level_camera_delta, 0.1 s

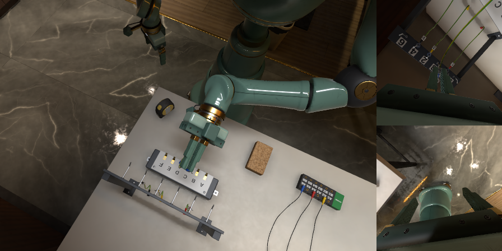R -109 728 594, 0 100 0, -53 0 85, 110. L 16 542 101, -42 25 -87, 84 48 -27, 9. Base. Camera 802, 3 93 35, 100 -3 0

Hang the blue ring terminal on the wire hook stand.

R500500500 L487507483489505488492 B500500500
